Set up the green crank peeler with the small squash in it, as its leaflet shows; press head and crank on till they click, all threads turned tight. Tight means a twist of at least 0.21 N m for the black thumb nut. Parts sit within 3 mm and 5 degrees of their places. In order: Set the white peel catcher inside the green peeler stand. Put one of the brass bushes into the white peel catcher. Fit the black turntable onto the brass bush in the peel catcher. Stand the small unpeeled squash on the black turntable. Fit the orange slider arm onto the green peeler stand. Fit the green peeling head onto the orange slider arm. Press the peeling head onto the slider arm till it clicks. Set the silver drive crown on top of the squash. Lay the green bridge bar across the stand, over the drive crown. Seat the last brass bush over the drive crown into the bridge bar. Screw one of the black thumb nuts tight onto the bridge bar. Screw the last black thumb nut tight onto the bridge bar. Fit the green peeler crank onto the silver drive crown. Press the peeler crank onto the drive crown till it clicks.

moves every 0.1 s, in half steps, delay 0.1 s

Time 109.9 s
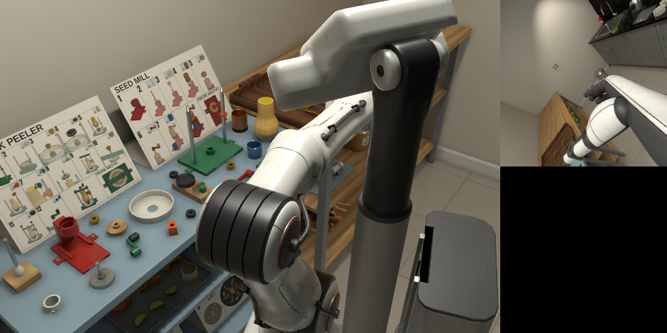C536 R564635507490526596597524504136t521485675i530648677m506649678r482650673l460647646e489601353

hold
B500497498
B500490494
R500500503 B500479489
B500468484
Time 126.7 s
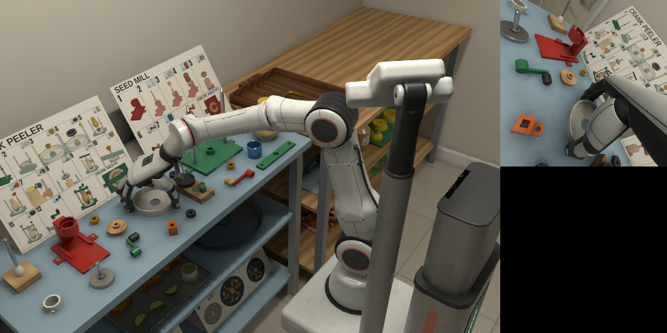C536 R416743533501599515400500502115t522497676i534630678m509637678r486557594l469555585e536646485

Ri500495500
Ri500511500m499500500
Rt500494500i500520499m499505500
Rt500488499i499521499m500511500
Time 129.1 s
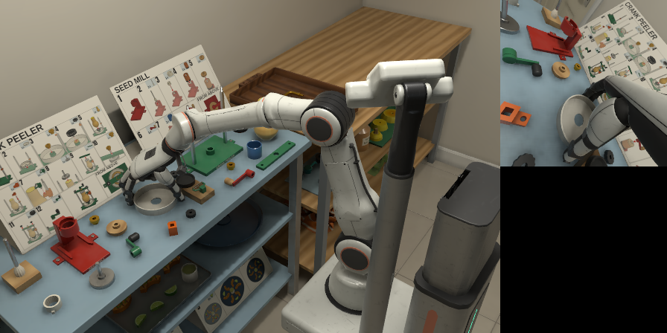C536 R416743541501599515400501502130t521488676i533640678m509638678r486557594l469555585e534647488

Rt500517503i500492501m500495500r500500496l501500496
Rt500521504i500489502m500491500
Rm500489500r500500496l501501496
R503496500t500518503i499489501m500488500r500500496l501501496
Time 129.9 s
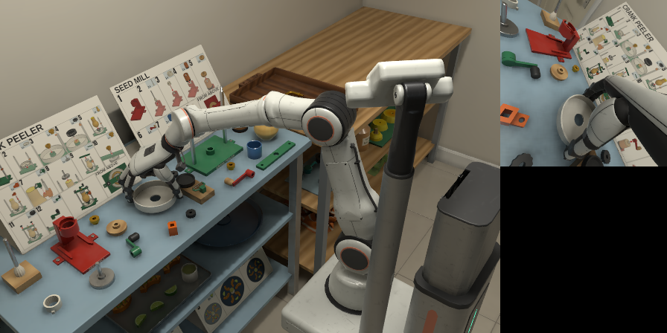C536 R416739541501599515400500503124t521491677i534636678m509637678r486557585l470557577e535646487

R501414498500504500500r500501496l500501497
R501396498500506500500
R503390500500506500500r500502497l500501497
R503390500501508498500
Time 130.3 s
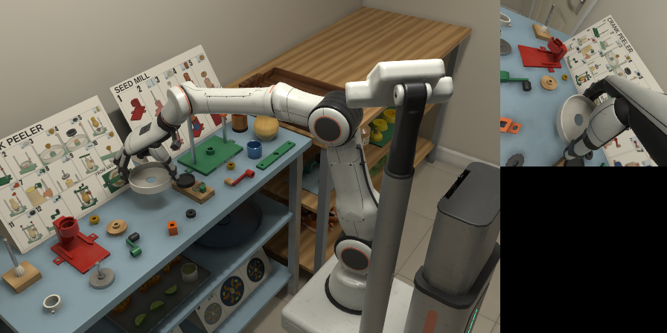C536 R416717541501599515400500507124t521491677i534636678m509637678r486558581l469558574e539645485

R503388500501508498500
R503388500498506499500r499502499l500501499
R502390501498506499500
R503390502500506500500
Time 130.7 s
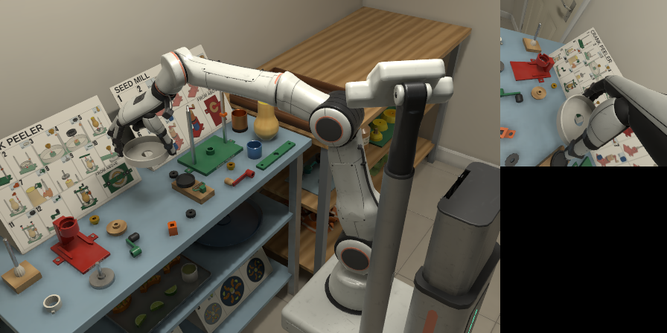C536 R416696541502599514401501512124t521491677i534636678m509637678r486560579l469559572e539645485

R514392505500508500500
R529398514500508500500
R551412529500508500500
R571434539500508500500
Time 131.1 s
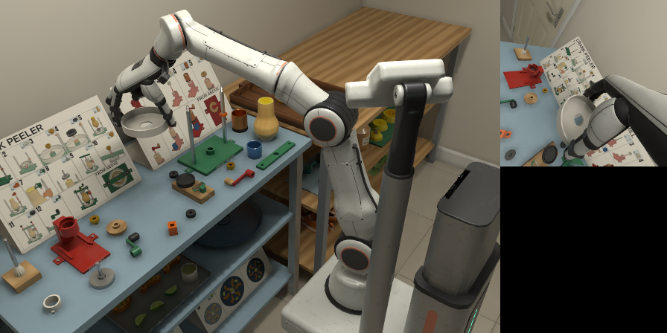C536 R420673544503599514402500518124t521491677i534636678m509637678r486561579l468560572e536646486

R587460548501508498500
R593480553500508497500
R596494555500508497500
R599498555501508498500
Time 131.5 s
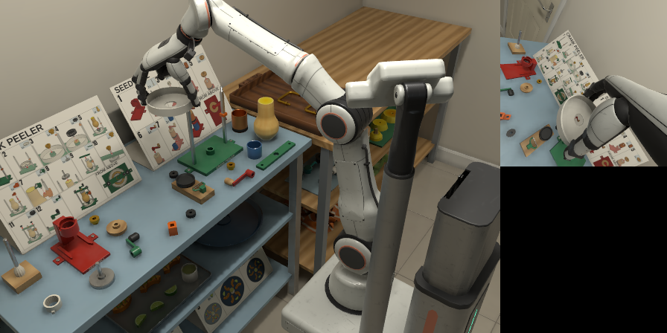C536 R439666554504599514403501524124t521491677i534636678m509637678r486561579l468560572e543644485

R597500553500508500500
R597500553500506497500
R596504555500506497500
R595512554500508497500
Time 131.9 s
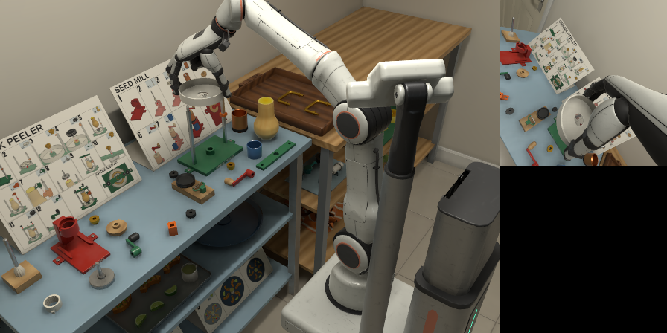C536 R460666566504599514404500528124t521491677i534636678m509637678r486561579l468560572e552643482

R588532549500510497500
R579554545501510498500
R558578533501510498500
R537594521501508496500
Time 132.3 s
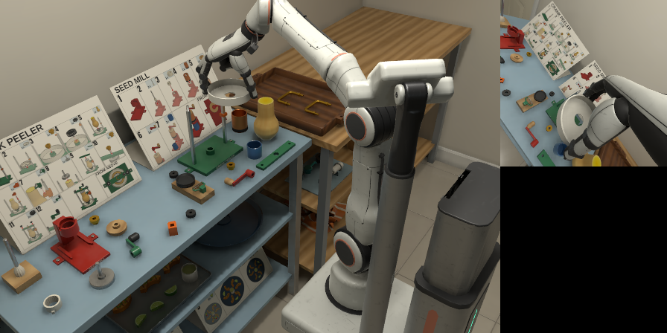C536 R478675576505599513406500535124t521491677i534636678m509637678r486561579l468560572e557642477

R517604510501508496500
R506608502501508498500
R501608498501508498500
R500608497501506498500
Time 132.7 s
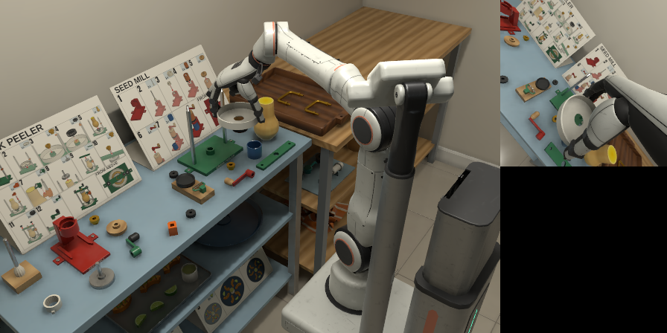C536 R482698578507599512409502541124t521491677i534636678m509637678r486561579l468560572e560642472

R498606499502506501500
R499606502502506501500
R494594505502506501500
R483578512500506500500
